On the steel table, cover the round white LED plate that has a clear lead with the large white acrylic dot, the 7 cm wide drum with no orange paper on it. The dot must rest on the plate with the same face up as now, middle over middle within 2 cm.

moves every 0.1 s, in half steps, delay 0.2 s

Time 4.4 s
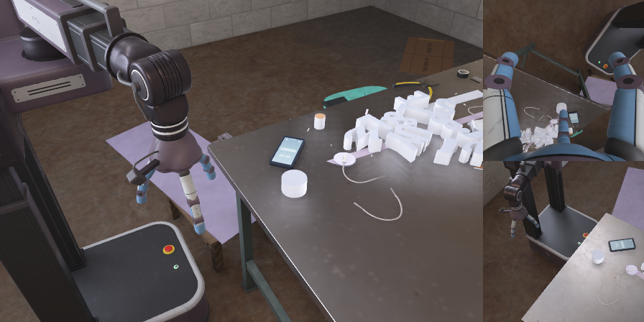C537 R467625389500600500457500590142t500418647i571541647m429541647e451563408

hold
R517500508494496498500t500506500i495497500m505497500
R544498518485492496500t500512500i490494500m510494500
R576496536476486492500t500511500i490494500m510494500
R602494551469482488500t500509499i491495499m509495499
R617488565464478485500t500506500i497498500m503498500
R622484574462474481500t500505500i496498500m503498500
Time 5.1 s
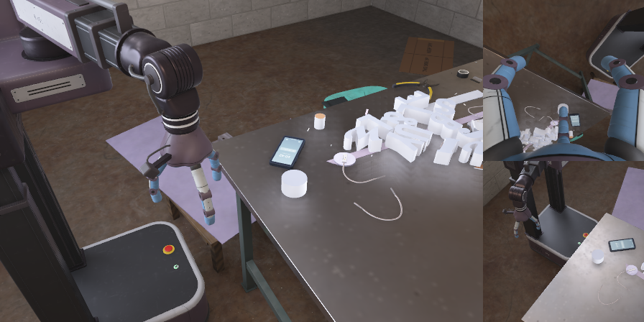C537 R473625392502600493453507588124t500430647i561535647m440535647e453563413

R622480581463474479500t500499501i494496501m506496501
R620476587464472478500t500510502i478487500m522487500
R615472590468472476500t500501500i499500500m501500500
R610468597469472474500t500508500i494497500m507497500
R604466600472472474500t500497498i511506499m490506499
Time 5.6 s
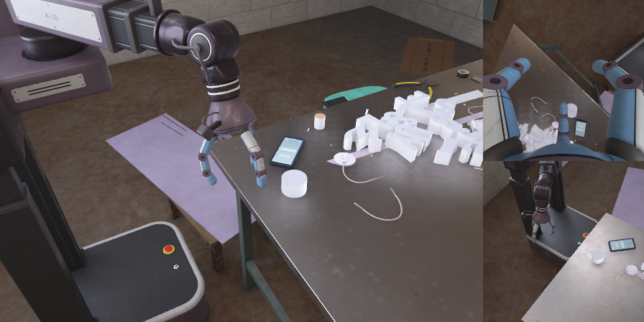C537 R496621405516594471442533575096t500438648i546526648m454526648e464563434

R598464606475472473500t500497499i507504499m493504499
R593462609476472472500
R586460611479470471500
R579458616479470471500
R574458620482470471500
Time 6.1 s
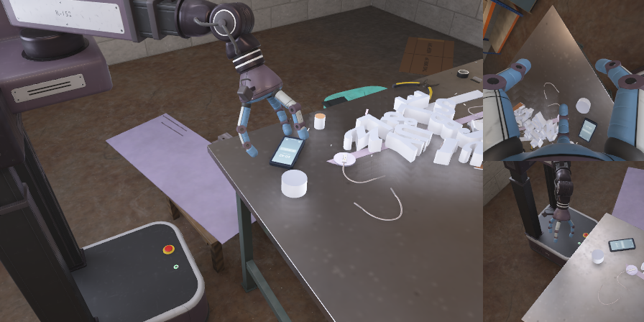C537 R516615424537584460438555556111t500436647i555531647m445532647e469563456

R569456624484470472500
R565456626486470472500
R558456628486470472500
R551454630489470471500
R542458623489472474500
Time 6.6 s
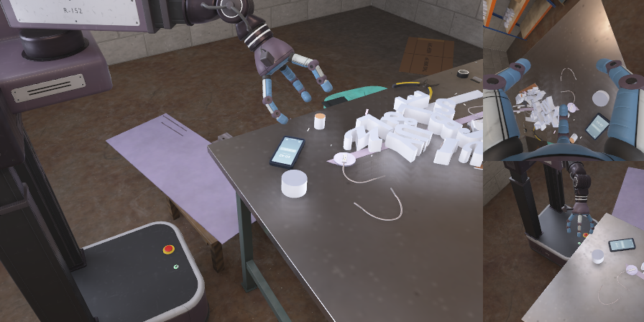C537 R530607446559570460440571537112t500436647i555532647m445532647e469563474

R533462608493474477500
R522472580495480484500
R513482548
R506492522
hold
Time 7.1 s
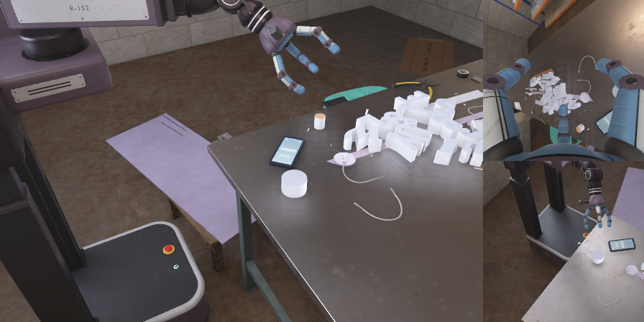C537 R538599467574558467447581523112t500436647i555532647m445532647e467563488

hold
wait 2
R500504500
R500512500e500512500
R500524500e500524500
R500534500e500536500
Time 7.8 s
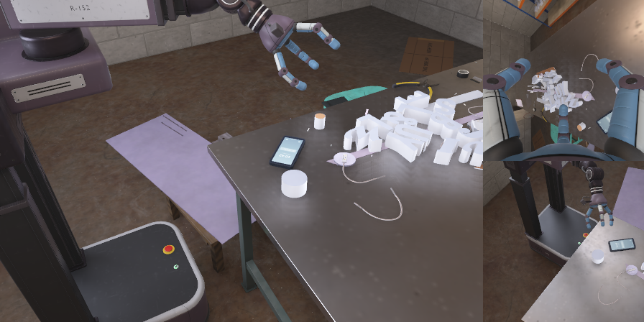C537 R538599469576557468447582522112t500436647i555532647m445532647e466563490

R500546500e500546500
R500556500e501554498
R500568500e503560500
R500576500e505564496
R500576500e504564498
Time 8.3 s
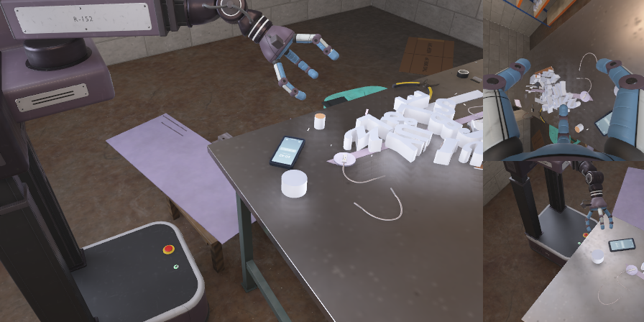C537 R538606469576557468447582522112t500436647i555532647m445532647e466570490

R500576500e504564498
R500572500e501564498
R500572500e503564500
R500572500e501564498
R500570500e501564498
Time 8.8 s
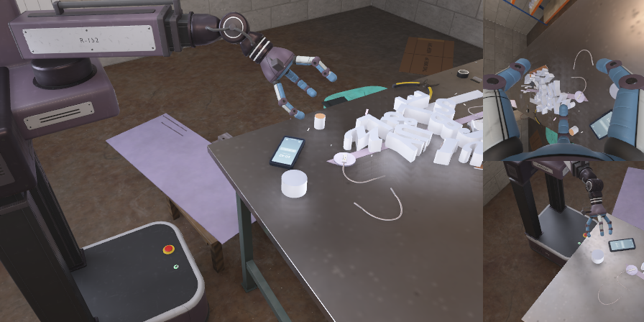C537 R538619469575559469446581523112t500436647i555532647m445532647e467582490

R500570500e501564498
R500570500e501564498
R500572500e501564498
R500572500e503564500
R500572500e503564500
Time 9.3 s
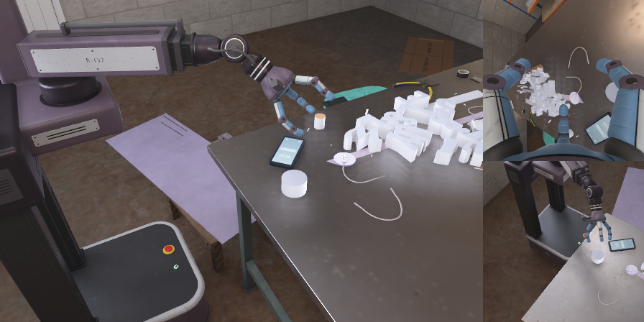C537 R538632469575558469446581523112t500436647i555532647m445532647e467594489

R500572500e503564500
R500572500e503564500
R502570501e501564498
R500572500e503564500
R500570500e500564500
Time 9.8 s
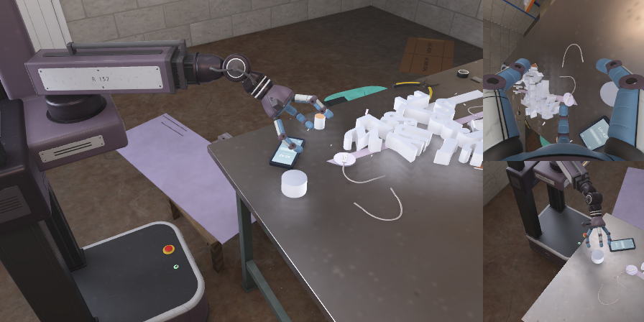C537 R538644469575559469446581523112t500436647i555532647m445532647e467607489

R500572500e501564498
R500572500e501564498
R500570500e500564500
R500572500e501564498
R500570500e500564500
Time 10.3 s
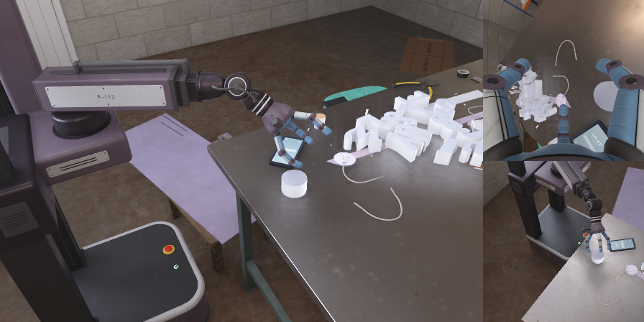C537 R538657469575559469446581523112t500436647i555532647m445532647e467619489

R500570500e500564500
R500566500e500564500
R500560500e497564500
R500550500e496556502
R500538500e497544500
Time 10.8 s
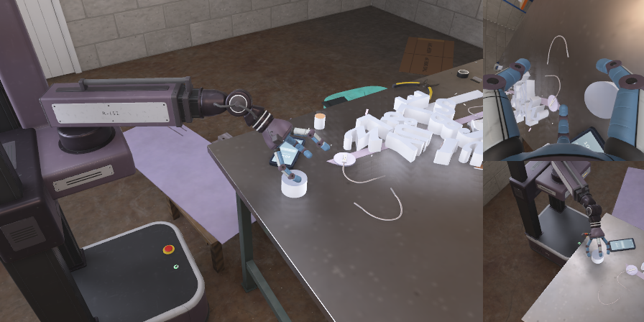C537 R538669469575558469446581523112t500436647i555532647m445532647e467632489

R500524500e500528500
hold
hold
R500502500
hold
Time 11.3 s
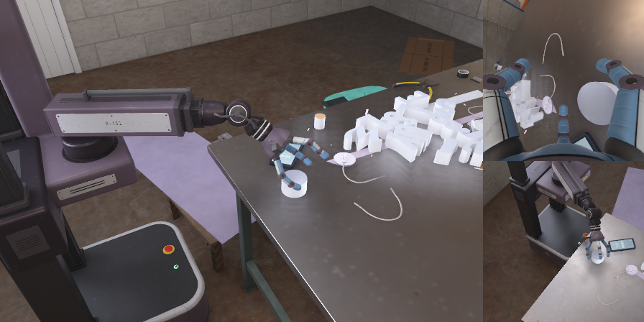C537 R538675469576557468447582522112t500436647i555532647m445532647e466640490

hold
R495510504502500504500
R490518507504500511500
R485528509506500515500
R484532511508500519500
R481536511510500520500
R480536510509500522500t500505500i498499500m502499500
R481532508509500522500t500511500i493496500m507496500
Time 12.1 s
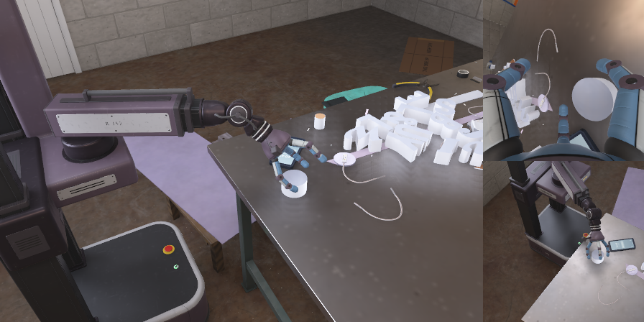C537 R536678470572562470443578524112t500436647i555532647m445532647e467640490

R484528508508500519500t500513500i490494500m510494500
R488524506506500515500i490494500m510494500
R492518504506500512500i491495500m509495500
R494512501t500502500i496498500m504498500
R497506500t500503500i496498500m503498500
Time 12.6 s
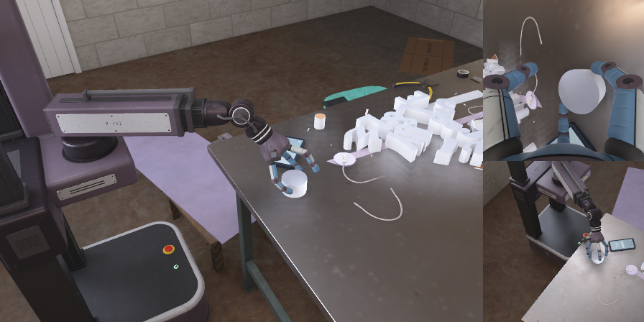C537 R533685471564572473433569528090t500448647i547527647m453527647e469640489

Rt500497500i495498500m506497500
Rt500506499i482491497m518491497
Rt500516497i471484492m529484492
Rt500519497i469484491m531484491
Rt500497501i500504501m500504501
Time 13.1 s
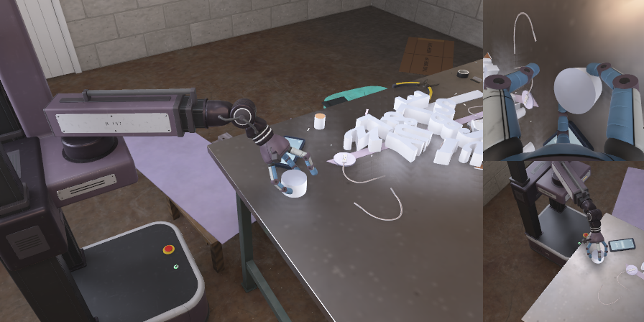C537 R532686472561575475431566529081t500450647i542523647m458522647e469640489

Ri501508501m499508501
R499494502498500496500i501510501m499510501
R499486502496500489500i498507500m502507500
R507472498492500481500i497506500m503506500
R519462492489500474500i496504499m504504499
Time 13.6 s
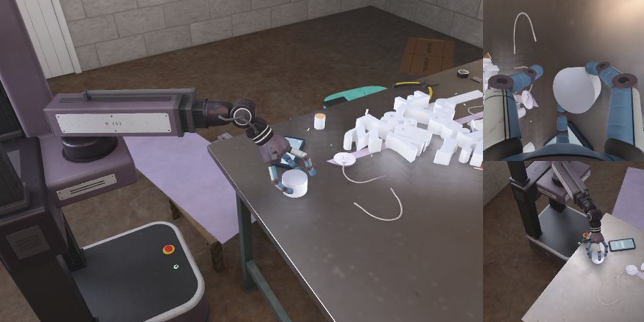C537 R532686472561575474431566529079t500454647i544522647m456522647e469640489

R527456488488500473500
R530458488488500476500i495499499m505499499
R522468491493498482500i495498500m505498500
Ri495497500m505497500
Ri494496500m506496500
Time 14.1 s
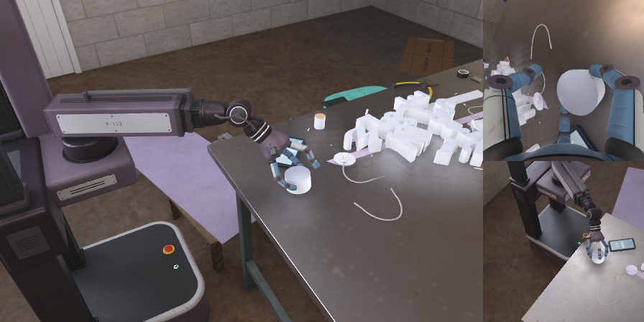C537 R535680470571564470441577525083t500453647i543528646m457528646e467640490

R500496500498500499500i494496500m506496500
R500498500i494496500m506496500
Ri493496500m507497500
hold
Ri493497499m507497499
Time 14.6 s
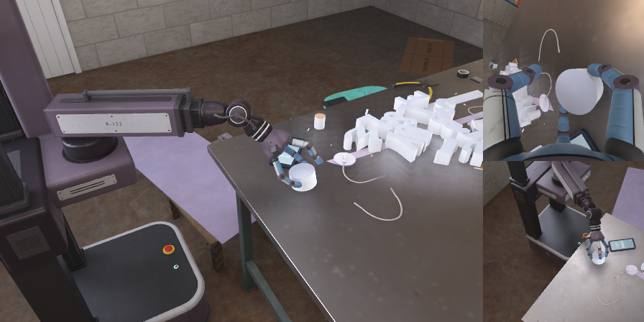C537 R537677470574560469445580523081t500453647i543525647m457525647e466640490

Ri492498499m508497499
R503500502
R513500515500496500500i492499499
R528500532500490500500m509499499
R547500554500482500500i491499499
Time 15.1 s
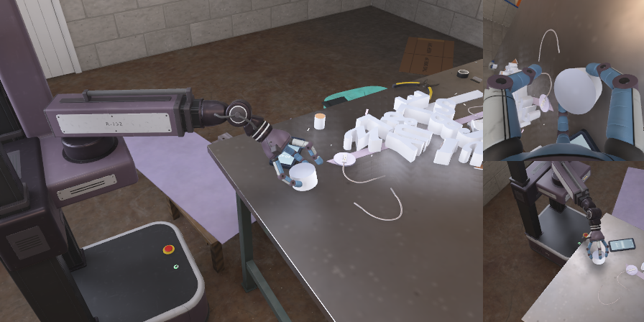C537 R537677470574560469445580523079t500453647i542523647m457523647e466640490

R562500573500474500500
R572500583500470500500m510499499
R577498590501470498500i490499499
R574498584501472498500
R564498577503476500500i490500499
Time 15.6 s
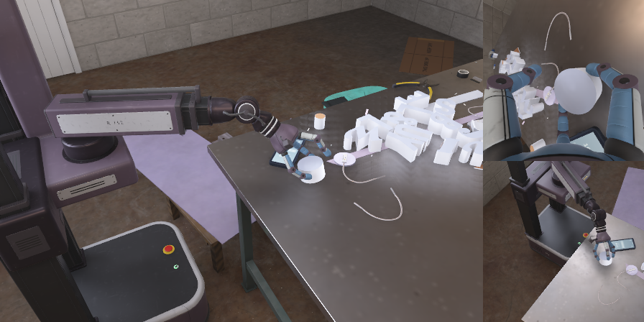C537 R545677479577560477442580516079t500453647i542523647m458523647e473640494

R551500562500480500500m511499499
R537500544500484500500i489500499
R522500527500490500500i489499499
hold
Rm512498499
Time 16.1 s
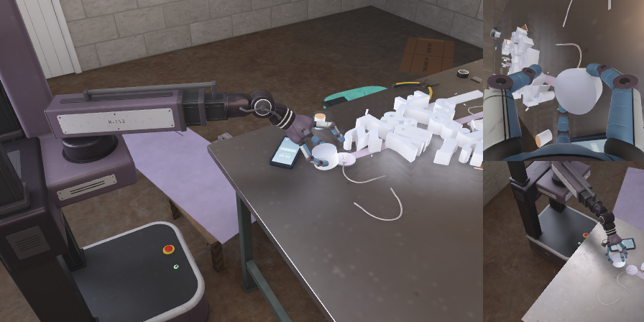C537 R557677493579560489441580508079t500453647i542524647m458524647e483640499

Ri488499499
hold
Ri488498499
R504500501
R517500508500498500500i487498499m513498499
R533500516
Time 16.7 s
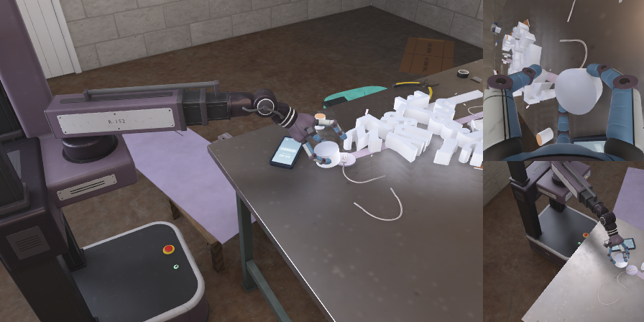C537 R558677495580560492441580507080t500453647i542524647m458524647e484640499

R552502527499496502500
R566504533500494503500i487497499m514498499
R573512536501494508500
R573520533502494514500i486497498m514498498
R561528526501494518500
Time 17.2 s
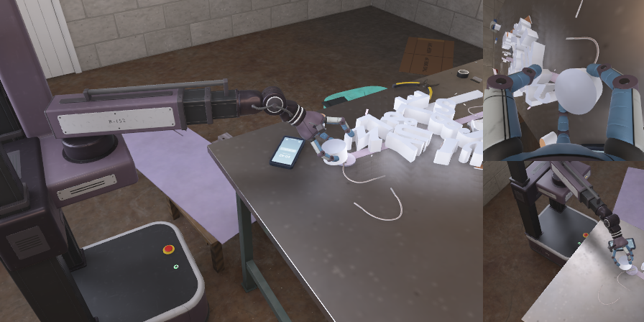C537 R566677499579560493440580505079t500453647i542524647m458524647e491640501

R545530520501496521500
R527528511501498518500i485497498m514499498
R516522505501498516500t500496500i488498499m512500499
Rt500491500i493502499m506504499
R503508500t500487500i499505500m501507500
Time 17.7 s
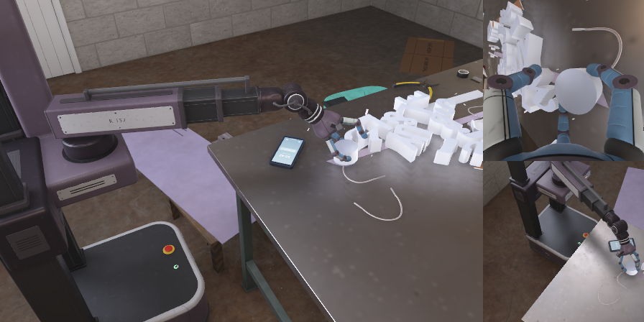C537 R575682503572569496431573504079t500453647i542524647m458524647e505640504

Ri501506500m499507500
Ri503506500m497506500
Ri504505500m496504500
Ri505503500m495502500
Ri507500500m494499500
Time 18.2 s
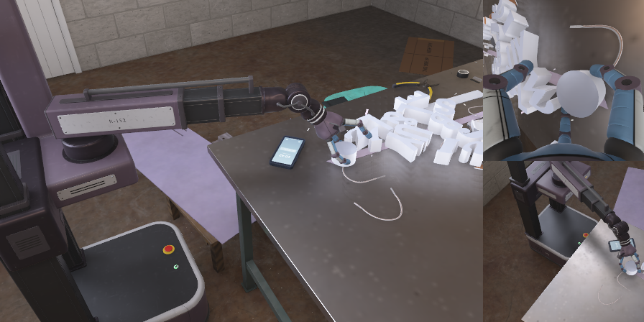C537 R576684503570571496429570504096t500440647i544530647m456531647e508640504

Rm494498500
hold
Ri502499500
hold
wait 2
R494492501501500496500t500497500i502501500m498501500
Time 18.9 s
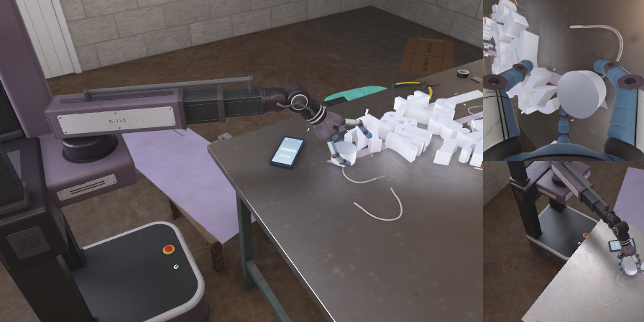C537 R576684503570571496429570504104t500440647i552530647m448530647e508640504

R484484501500500490500t500496500i503502500m497502500
R458470503500502480500
R431456505498502473500
R402452506498500470500
R387454506498500473500
R390464506499500479500
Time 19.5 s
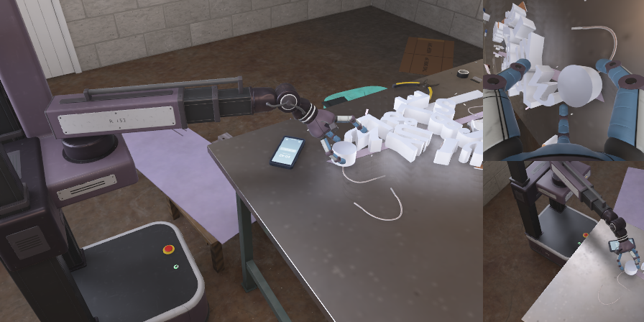C537 R570680504577564495436577504111t500436647i555532647m445532647e500640504

R402474506501500486500
R434484504
hold
hold
hold
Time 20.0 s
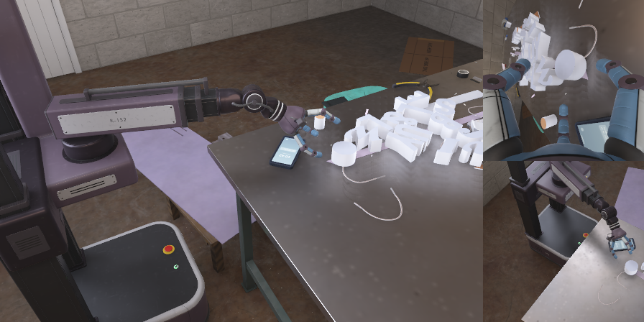C537 R552674505584554495446584504111t500436647i555532647m445532647e476640505

hold
hold
hold
hold
hold
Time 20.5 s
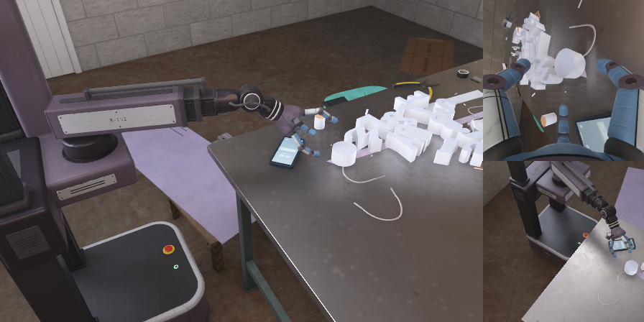C537 R551673505584554495446584504111t500436647i555532647m445532647e475640505

hold
hold
hold
hold
hold
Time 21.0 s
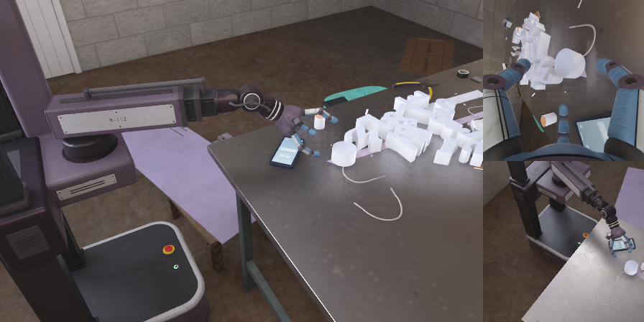C537 R551673505584554495446584504111t500436647i555532647m445532647e475640505

done
